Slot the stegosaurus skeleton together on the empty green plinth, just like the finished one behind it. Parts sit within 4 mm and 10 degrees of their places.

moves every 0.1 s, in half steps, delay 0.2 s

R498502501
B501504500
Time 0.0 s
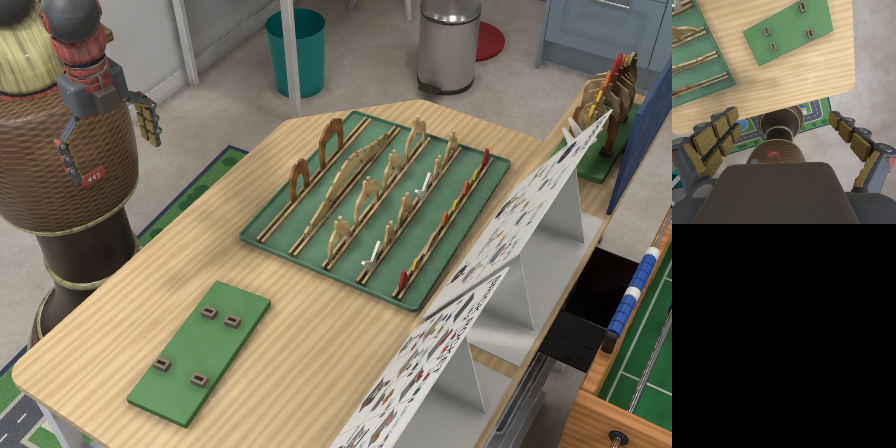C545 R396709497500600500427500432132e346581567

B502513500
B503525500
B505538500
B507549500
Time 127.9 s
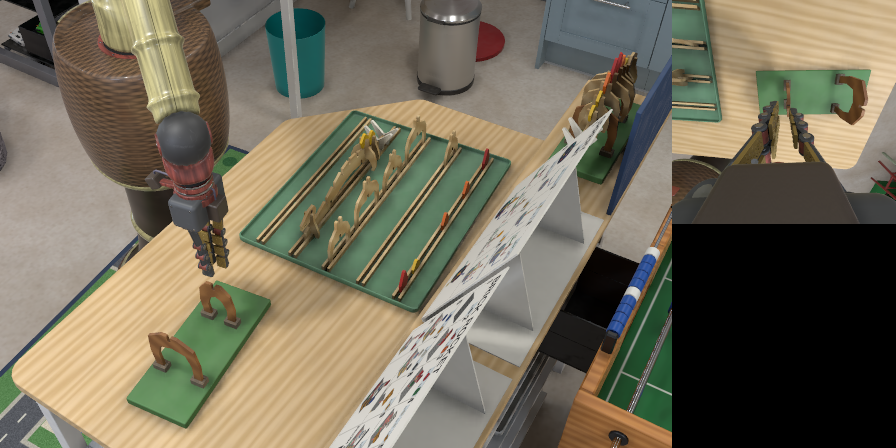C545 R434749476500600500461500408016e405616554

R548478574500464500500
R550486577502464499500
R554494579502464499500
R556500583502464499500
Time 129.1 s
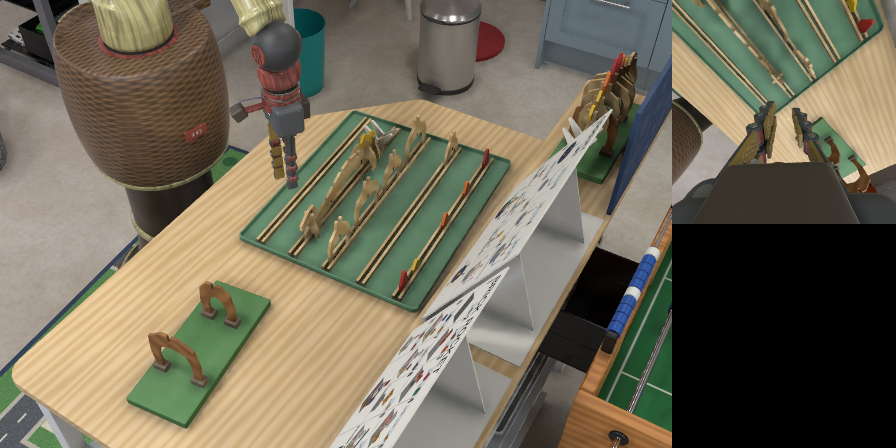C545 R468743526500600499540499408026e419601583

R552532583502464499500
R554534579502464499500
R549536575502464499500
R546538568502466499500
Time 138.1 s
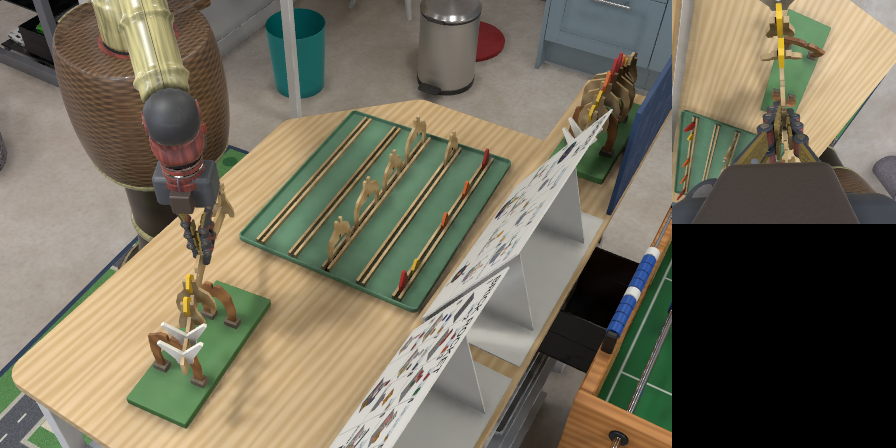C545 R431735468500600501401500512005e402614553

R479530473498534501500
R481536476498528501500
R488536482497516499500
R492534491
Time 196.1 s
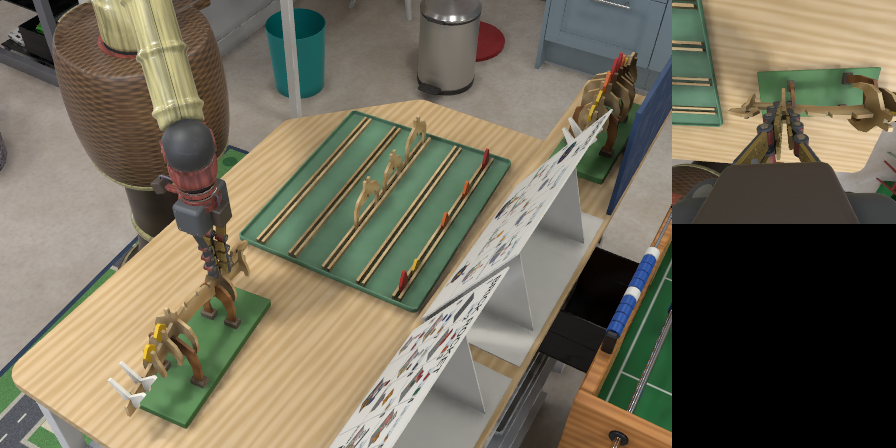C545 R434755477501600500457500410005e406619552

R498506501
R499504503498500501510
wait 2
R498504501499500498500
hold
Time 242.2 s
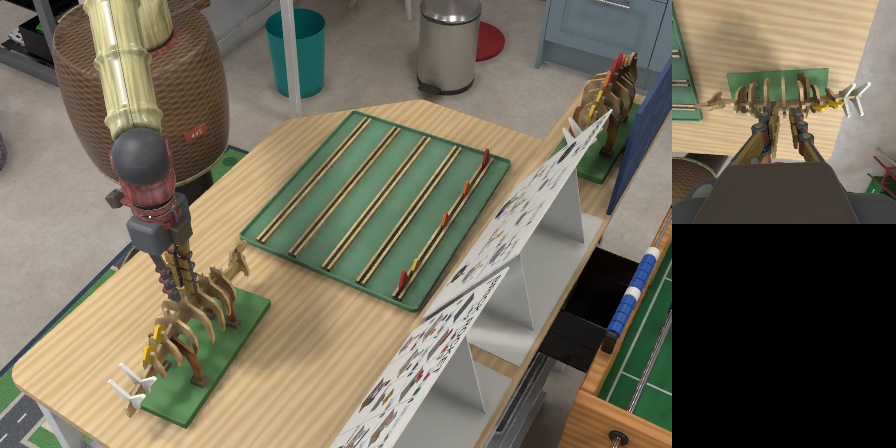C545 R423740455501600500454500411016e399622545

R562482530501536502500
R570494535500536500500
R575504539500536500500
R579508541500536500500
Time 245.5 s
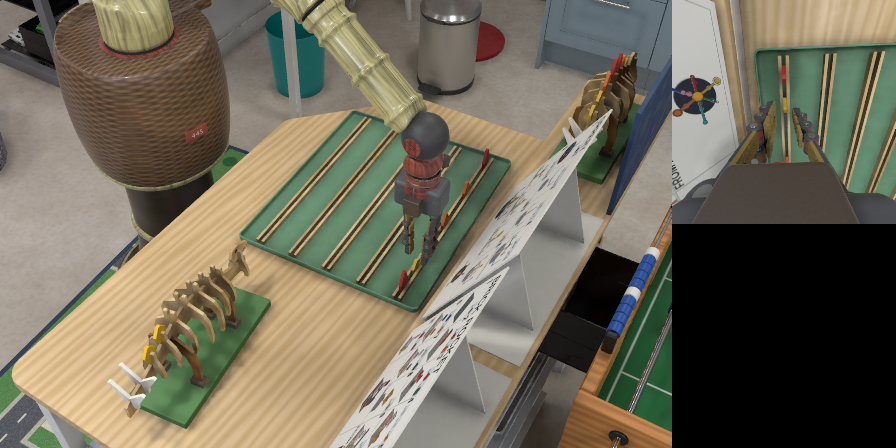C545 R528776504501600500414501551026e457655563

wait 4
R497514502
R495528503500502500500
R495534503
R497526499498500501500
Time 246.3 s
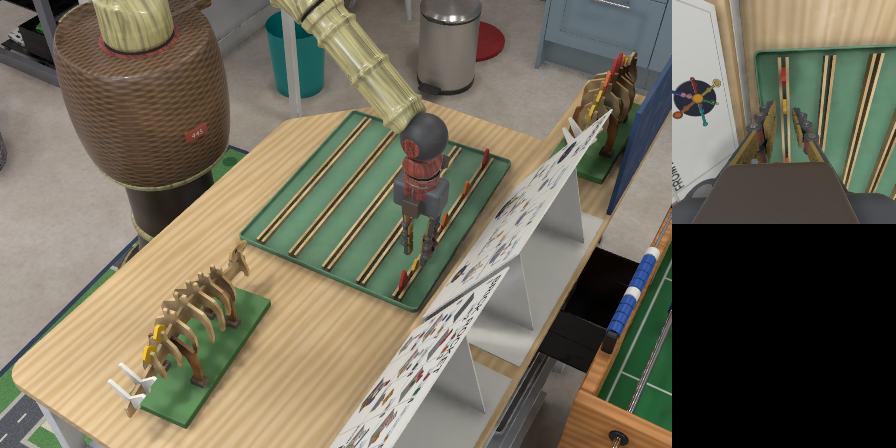C545 R528777503501600500414501551026e457656563

R497514499
R497506502500500500500
hold
R497500499500500500474
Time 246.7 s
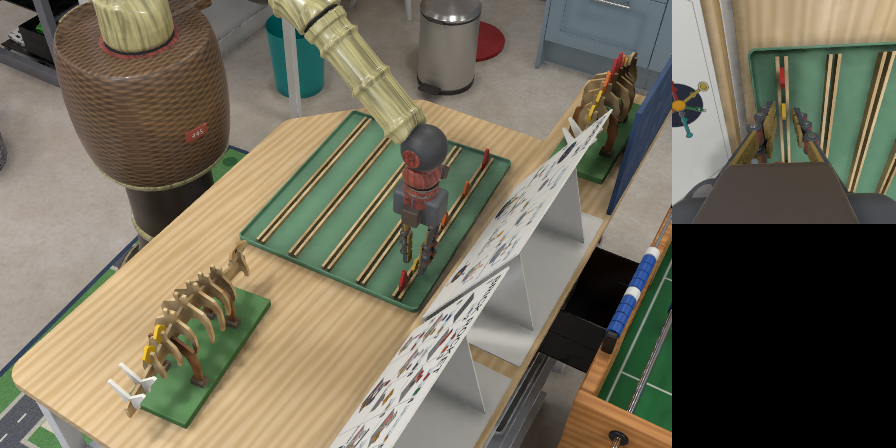C545 R527782504500600500414500551026e458660562

R497500499
hold
hold
hold
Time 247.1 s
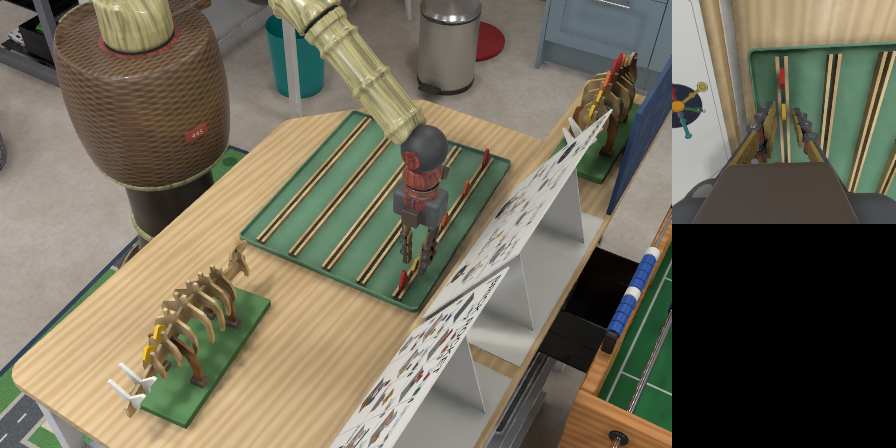C545 R527782504500600500414500551026e458660562

hold
hold
hold
hold
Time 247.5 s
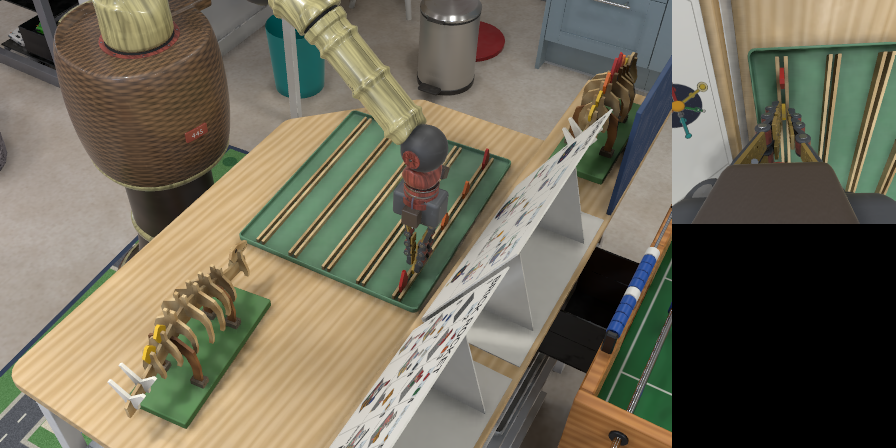C545 R527782504500600500414500551006e458660562

hold
hold
hold
R498480501
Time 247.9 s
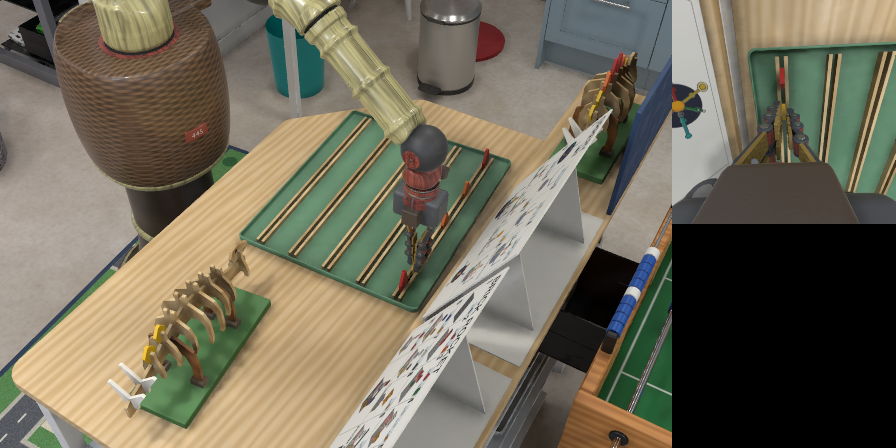C545 R527782504500600500414500551005e458660562

R493460500
R475438495
R450430488502498499500
R428430479
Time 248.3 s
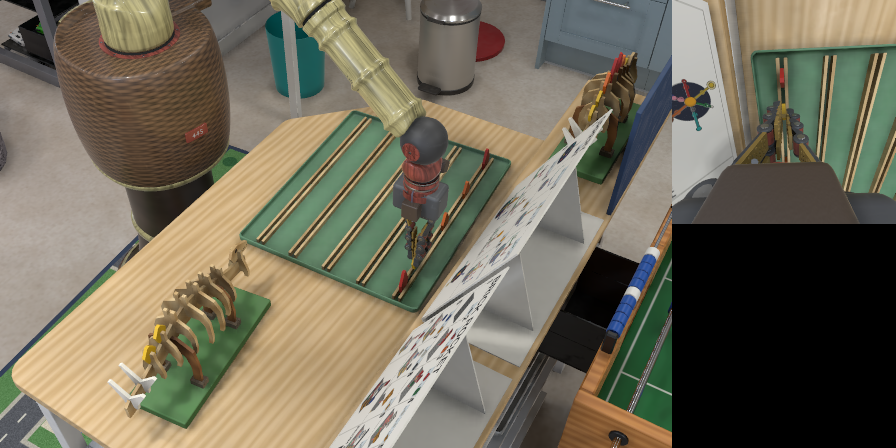C545 R526777504500600499414500551005e457656563

R411442476500498500500
R403452474501498502500
R400454474501496502500
R402458473
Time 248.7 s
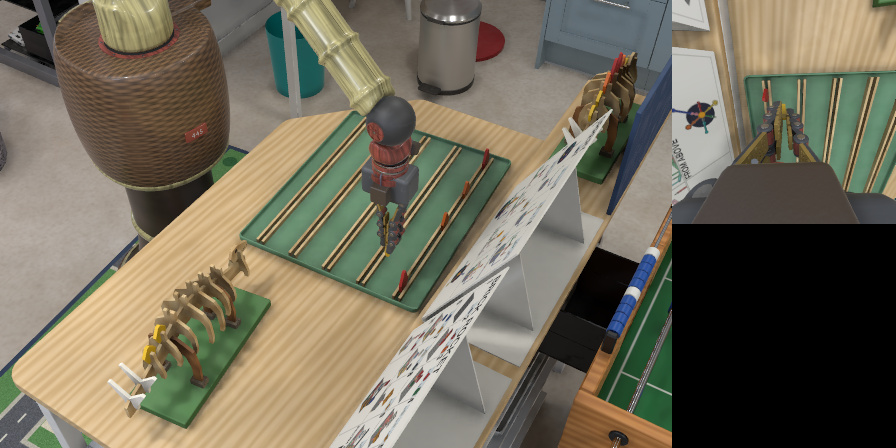C545 R511763499501600499413501550005e448640562

R400460474
R399462472501498502500
R396464472
R396468472501498502500
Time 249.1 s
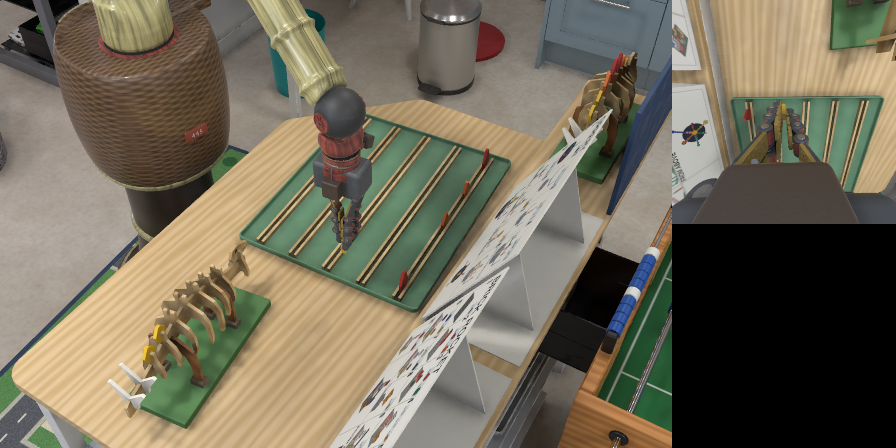C545 R490754493501600500413501548005e436627561

R397468473
R397470473499498503500
R396472472499496503500
R396476472
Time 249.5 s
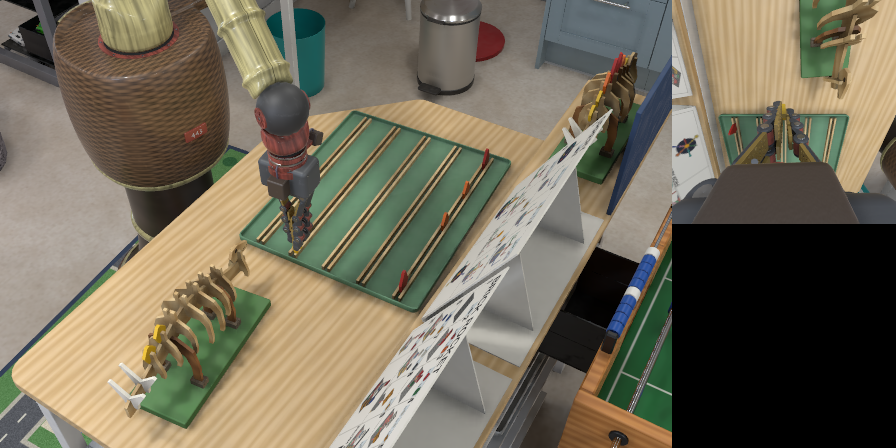C545 R468746487501600500412501547005e423619560

R396480472500498500500
R399488472500498500500
R407496477
R433508483501498502500
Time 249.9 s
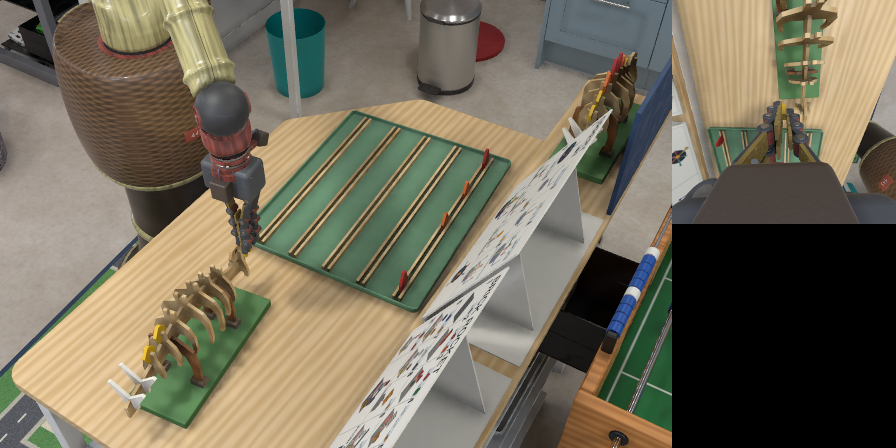C545 R446741480501600500411501545005e411613559

R460516491
R483516497
hold
hold
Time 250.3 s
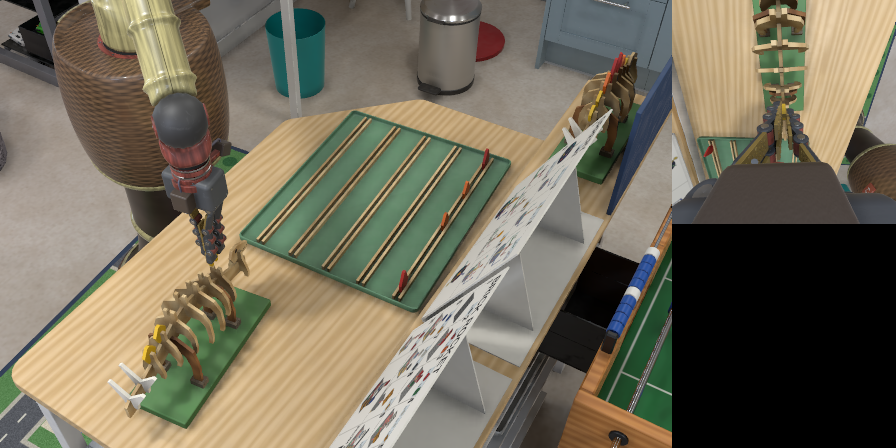C545 R433743477501600501410500544005e404613556

hold
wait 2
R502500503
hold
hold
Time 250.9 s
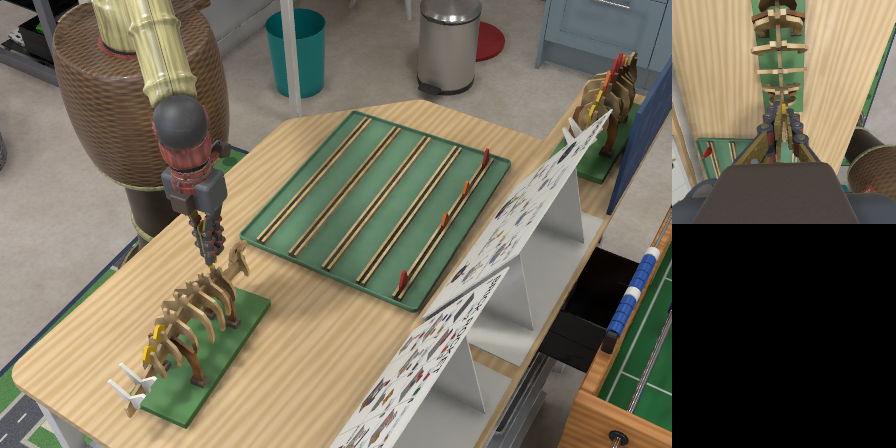C545 R433744477501600500410500544005e404613556

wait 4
R502502503
R502508503498498501500
R502512503
R501512504
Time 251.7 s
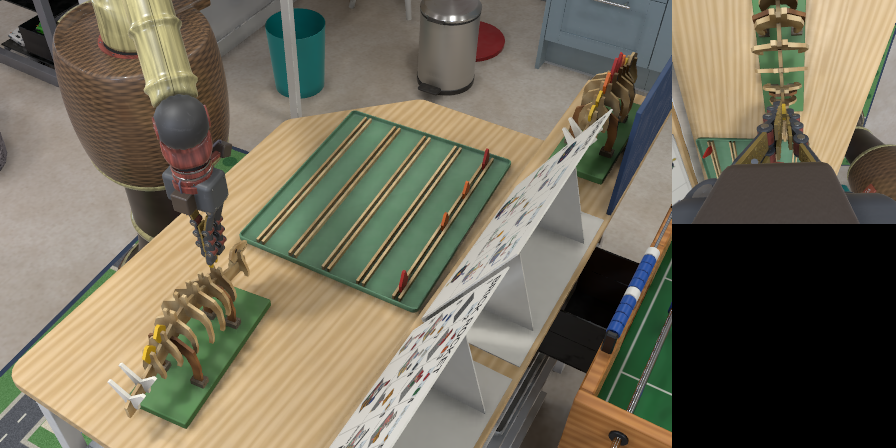C545 R433744477501600500410500544005e404613556

R499510503
R499512503
R499512503
R499512503
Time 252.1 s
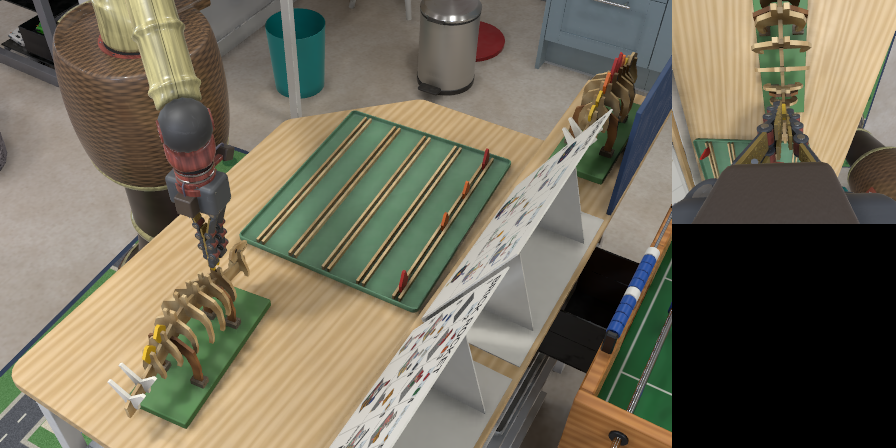C545 R434746477500600500410500544005e405614556

R499514503
R499516503
R499516503
R498516504
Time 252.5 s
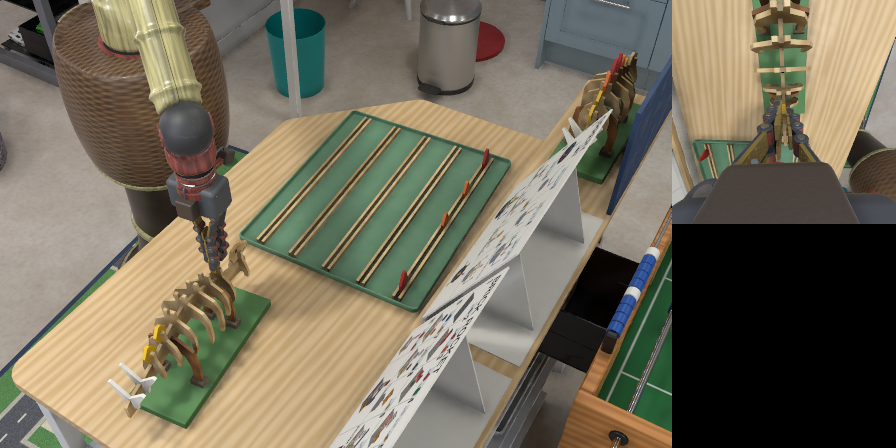C545 R434748477500600500410500544005e405615555

R498518504
R499516503
R499512503
hold
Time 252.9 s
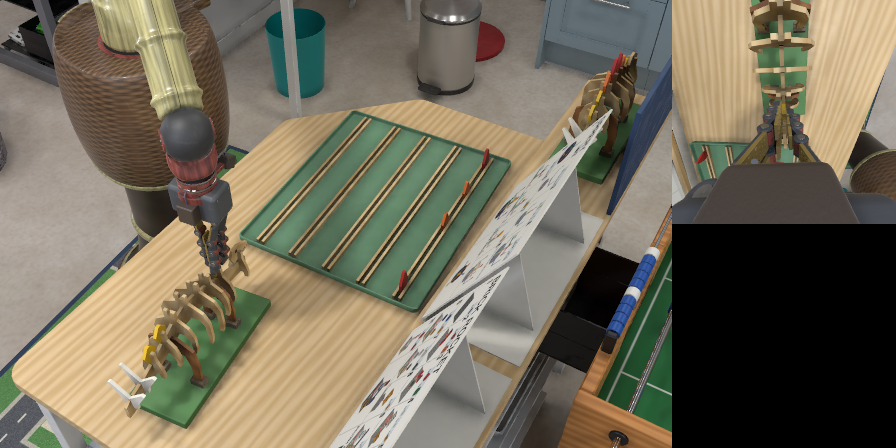C545 R434750477500600500410500544005e405617554

hold
R498504504
R498502504500500500510
hold
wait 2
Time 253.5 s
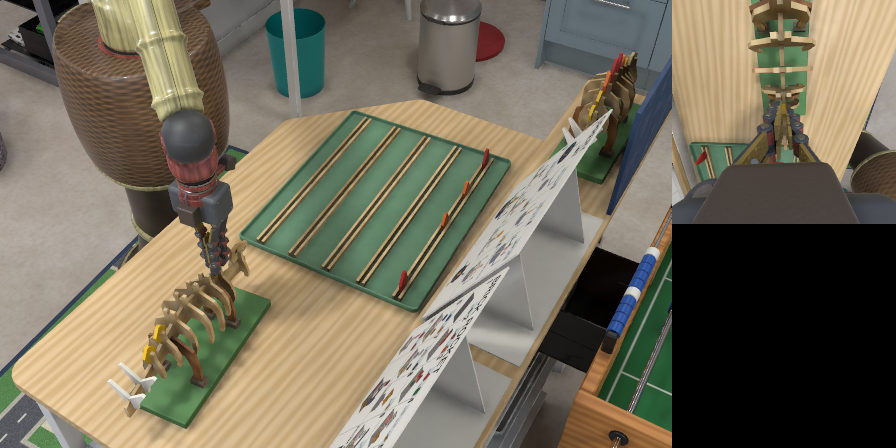C545 R434751477500600500410500543005e405617554

hold
hold
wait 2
R498482501
R502464503
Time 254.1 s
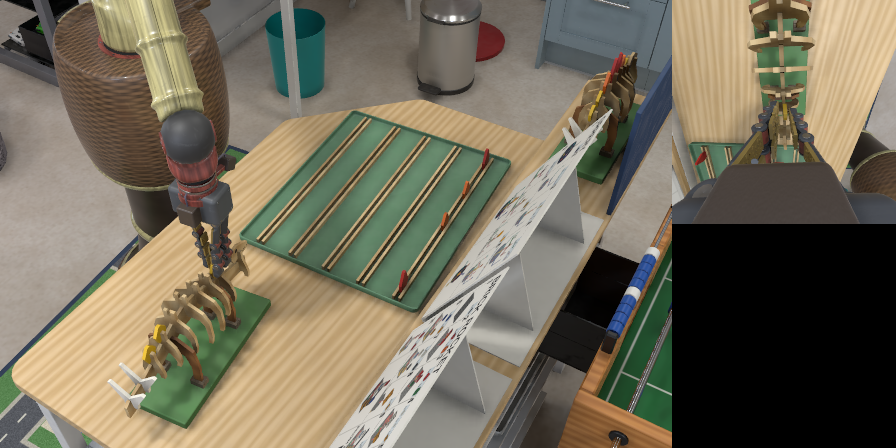C545 R434751477500600500410500544016e405617554

R522444511
R544442526500502500500
R568454536
R584476545500502500510
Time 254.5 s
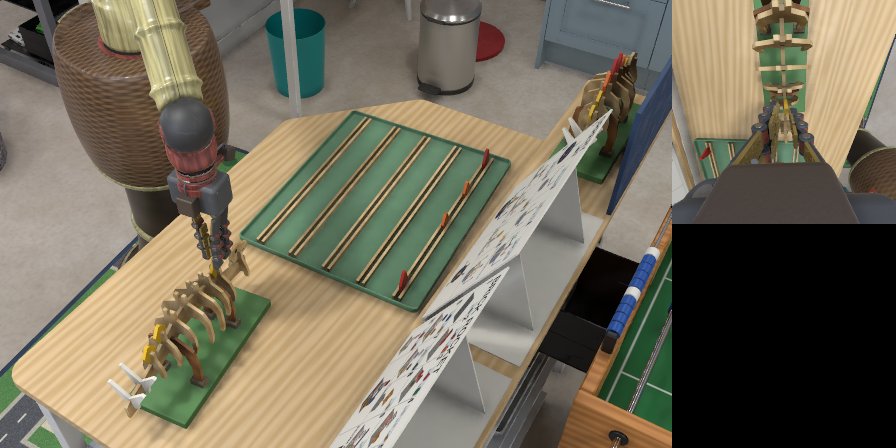C545 R436744478500600500410500543016e405613557

R591494549
R593504548500502500500
R591510549
R592514549502502499500
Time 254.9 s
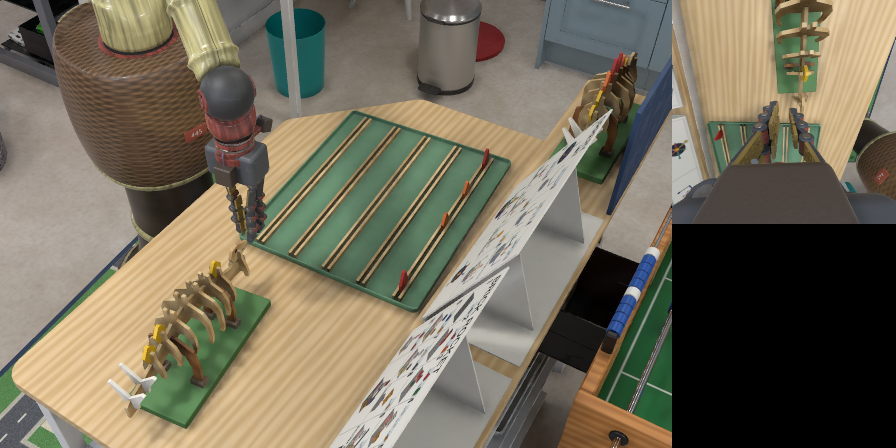C545 R452738487500600499411500545016e412610563

R590516547501502497500
R589522546501502497500
R588524547499502498500
R589526548
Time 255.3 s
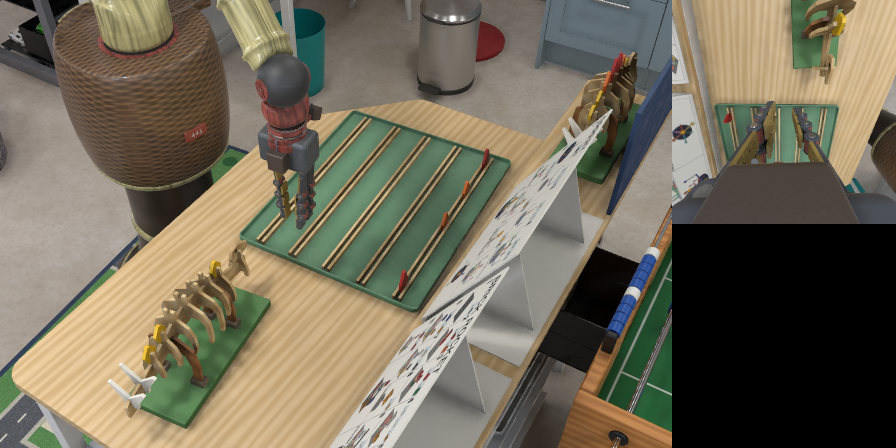C545 R472740497500600500411500546026e423612567

R589526548500502500500
R588528547502502499500
R586532545501502497500
R586534545
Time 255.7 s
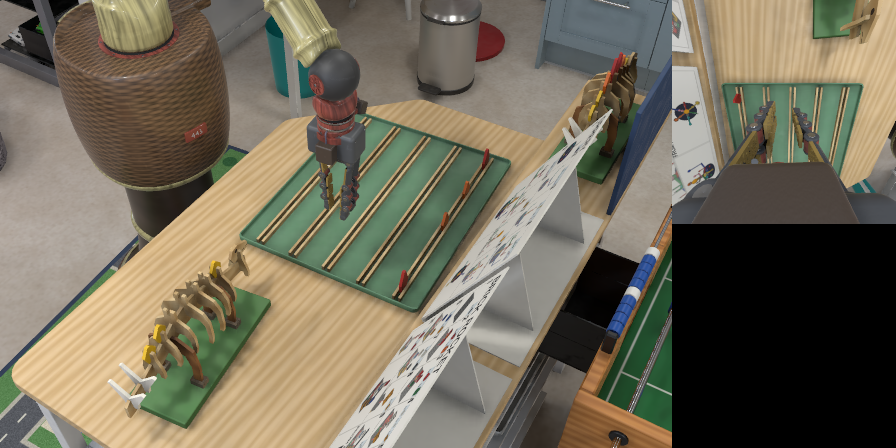C545 R492746507499600499412500547026e434617570

R586532545499502498500
R585534543
R584538545501502497500
R582540546501502497500
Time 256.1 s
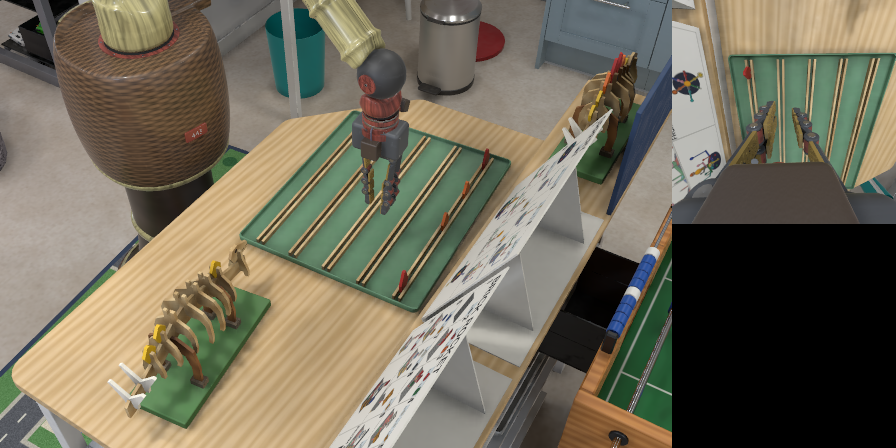C545 R511753517499600500413500549026e445625573

R583542543
R581544541499502498500
R573548540
R564548534501502497500
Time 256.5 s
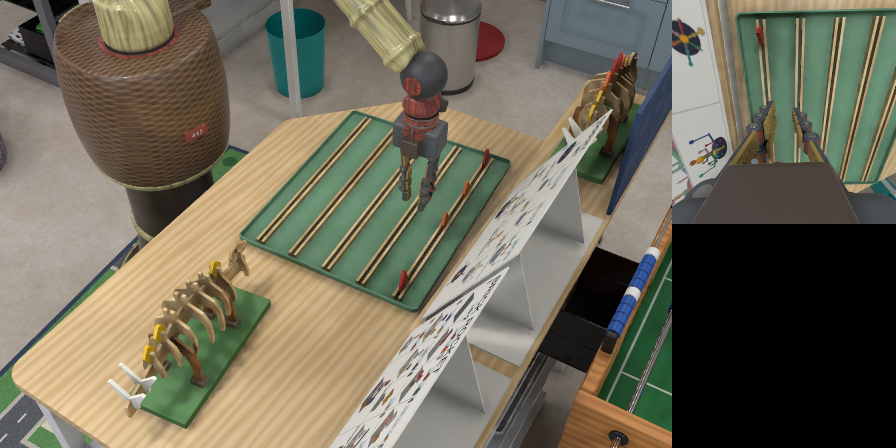C545 R530761526500600500413500550026e457636576

R542544522
R521534513
R506516505
hold
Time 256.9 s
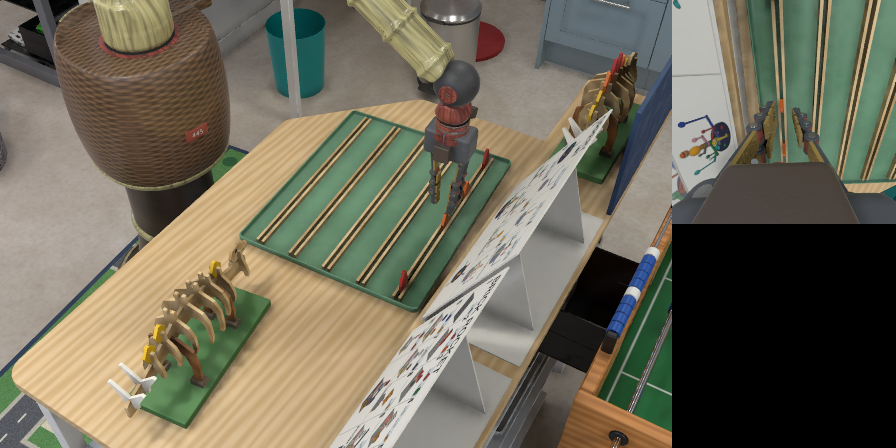C545 R544771533499600500414500551026e466649579

hold
R496502501500500500500
R497502499
hold
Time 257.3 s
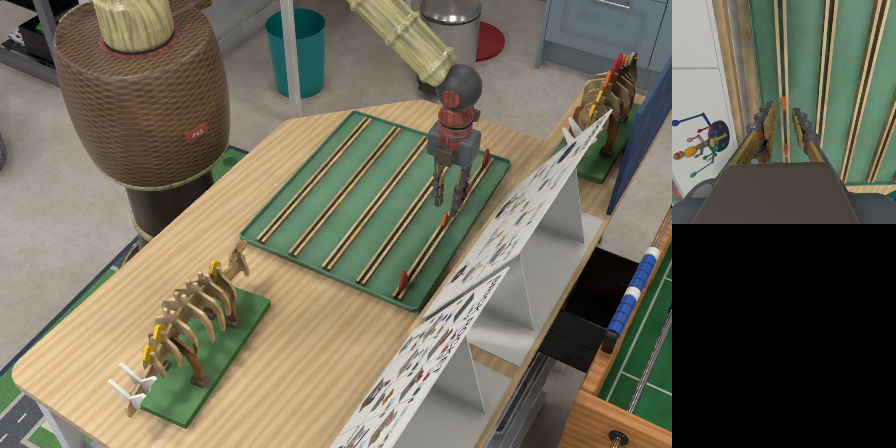C545 R545773534500600500414500551026e467650579

hold
hold
R494500499
R492500498
hold
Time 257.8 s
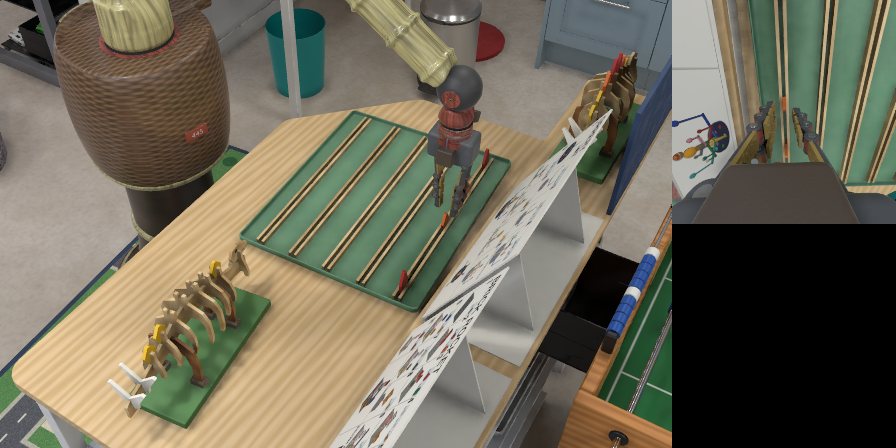C545 R546773534500600500414500551026e467651579

hold
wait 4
R498508501
R498520501
R498532501499500498500
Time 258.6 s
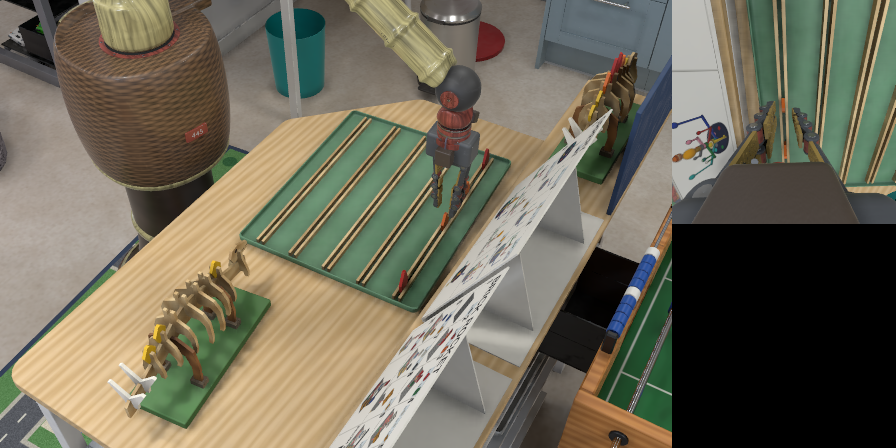C545 R545773534500600500414500551026e467650579

R497534499
R497530499
R497522499
R497512499
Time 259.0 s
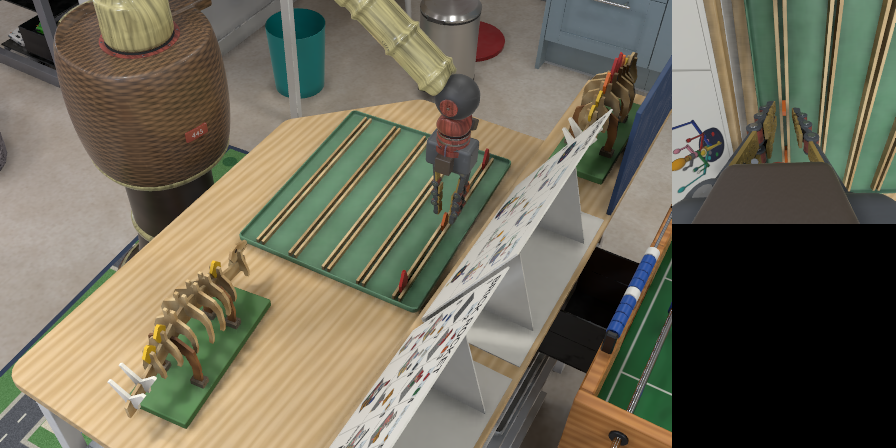C545 R545779534500600499414501551026e468654579

hold
hold
R498498501500500500474
hold
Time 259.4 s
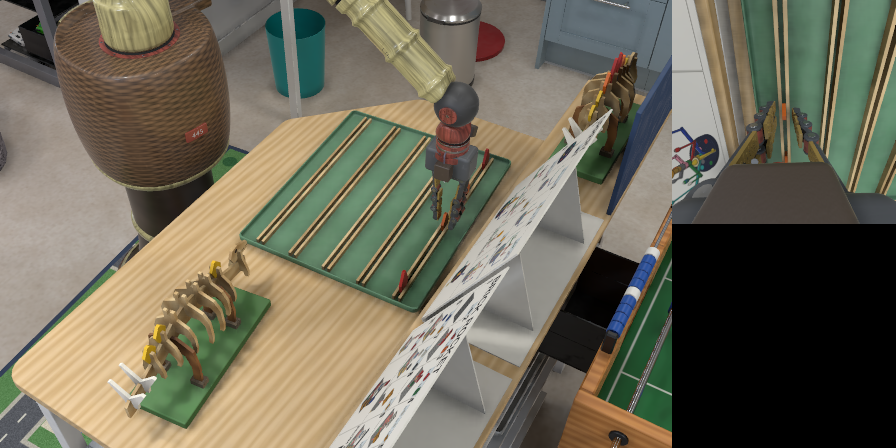C545 R545782534501600499414501551026e468656578

hold
R496500501
hold
hold
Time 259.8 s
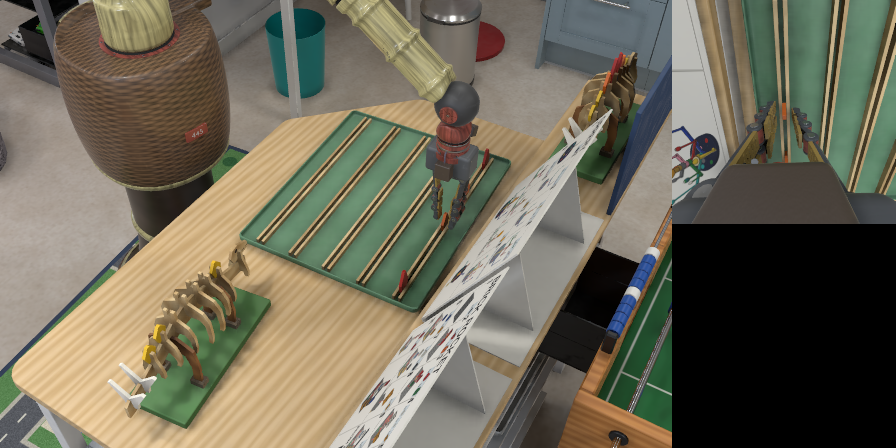C545 R545782534500600499414501551023e468656578

hold
hold
hold
hold
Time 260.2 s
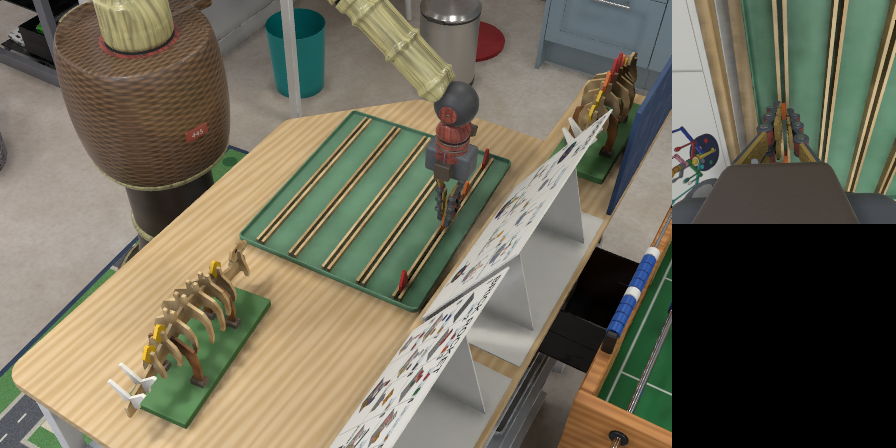C545 R545782534500600499414501551005e468656578

hold
hold
R497482499
R493462497
R478442486
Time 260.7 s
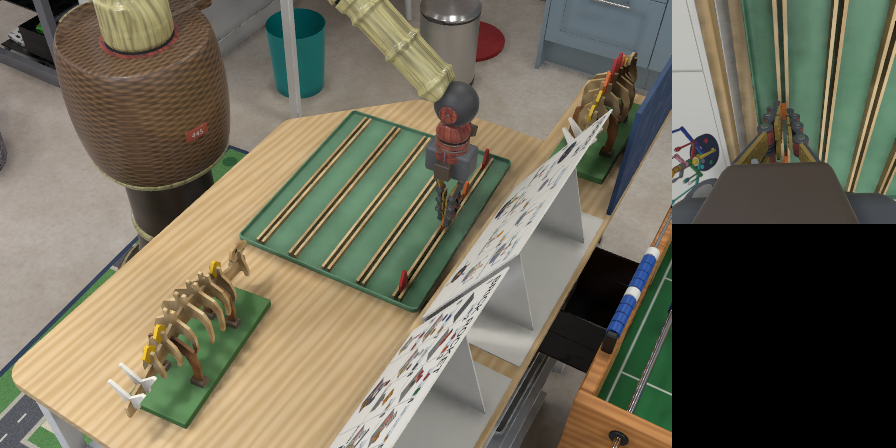C545 R545782534500600499414501551005e468656578

R455438473
R435440457
R422450449501498502500
R415458447
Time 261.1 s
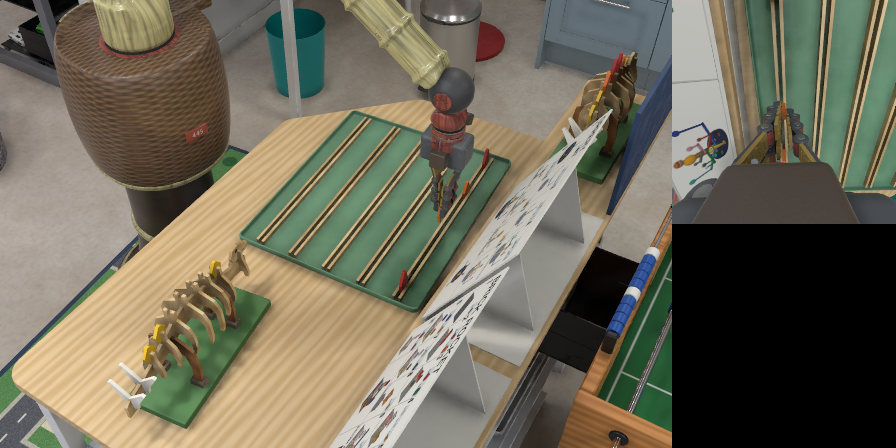C545 R541771530501600499414501551005e464646578

R416460444501498502500
R414462445
R413464443500498500500
R413466443
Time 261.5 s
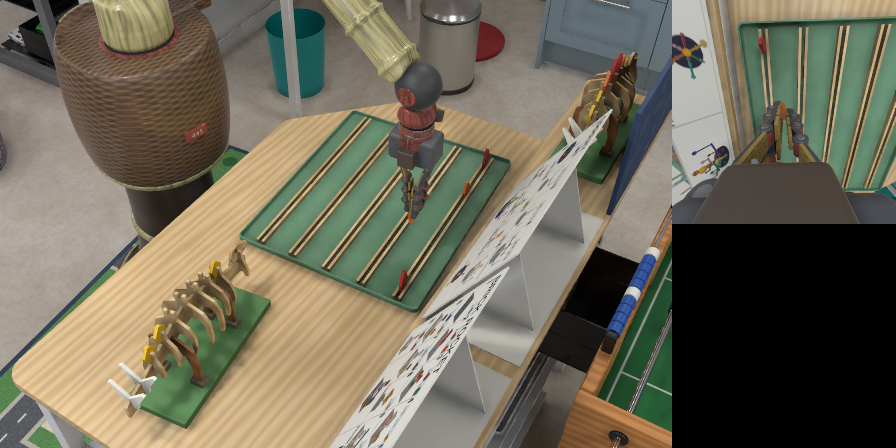C545 R524761519501600500413501550005e453635573

R413468443
R413468443499498503500
R415468442
R413470443
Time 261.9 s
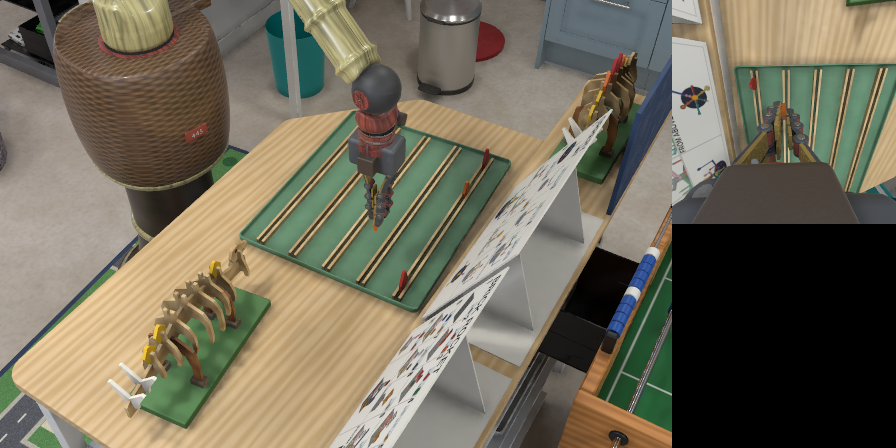C545 R506754507502600500413502549005e442626568

R413472443500498500500
R413472443
R413472443
R413474443
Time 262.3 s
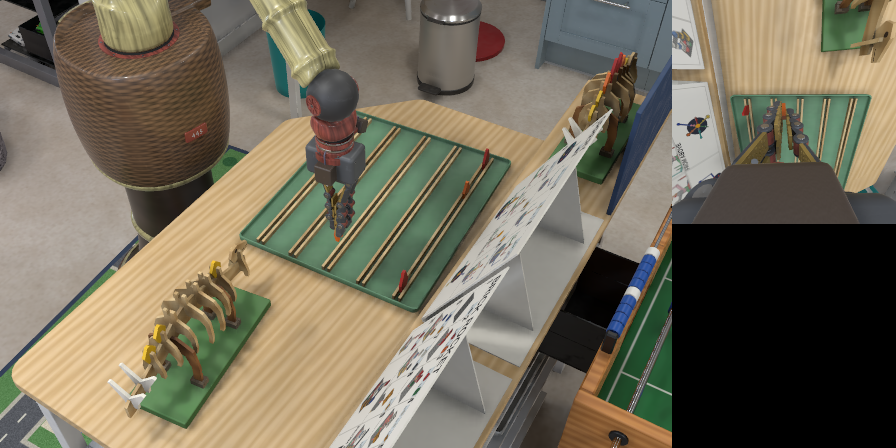C545 R487747494501600499412501548005e431621563

R413476443501498502500
R413476443
R413476440
R413478443498498501500
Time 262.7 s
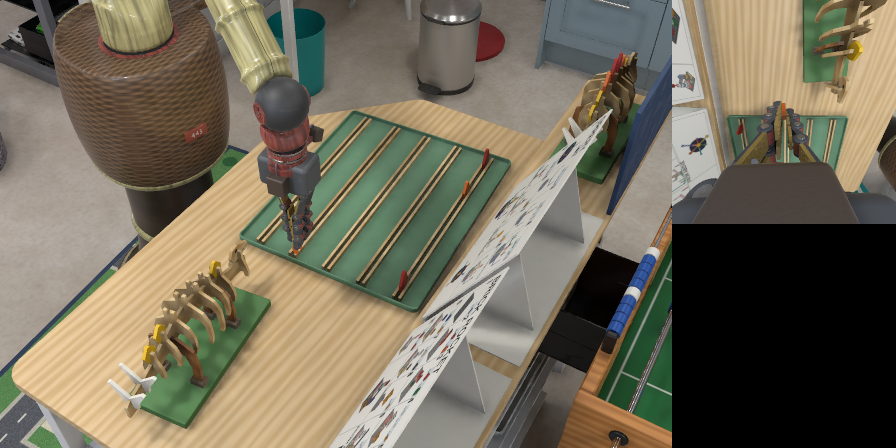C545 R469741481501600500412501547005e421618558

R413478443
R413480443
R410482443
R412486442498498501500
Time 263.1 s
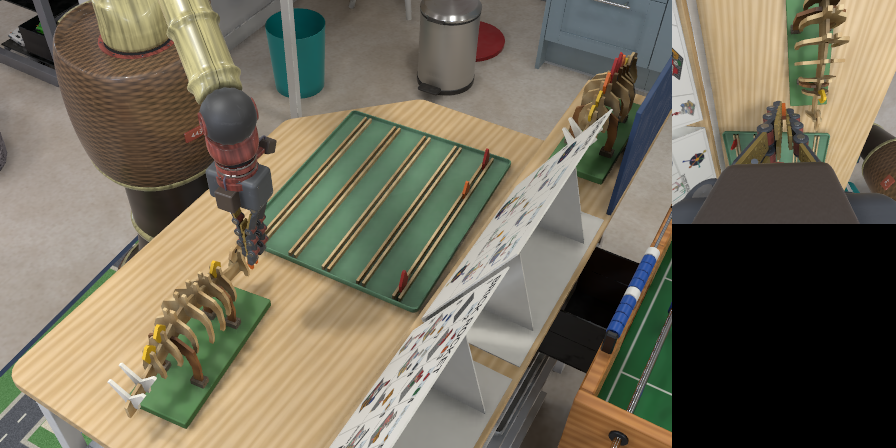C545 R450736468501600500411501546005e412618553

R413488443
R417496445500498500500
R423502451500498500500
R443514466
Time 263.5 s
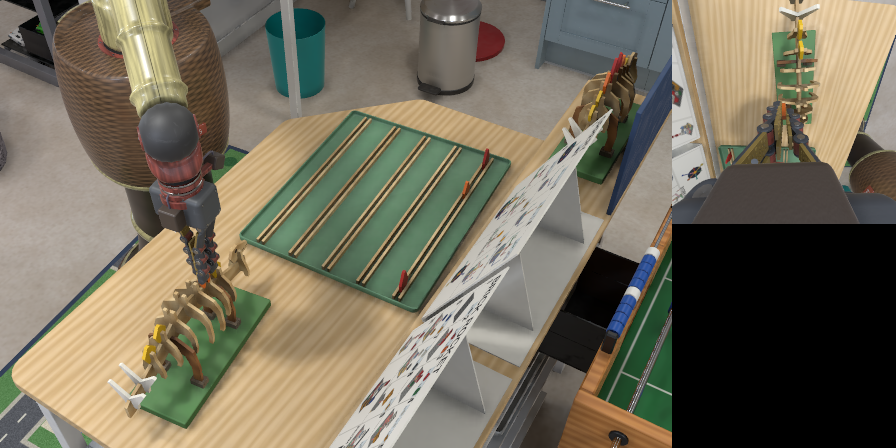C545 R431733455501600500411501545005e402620547

R468518481
R488514493
hold
hold
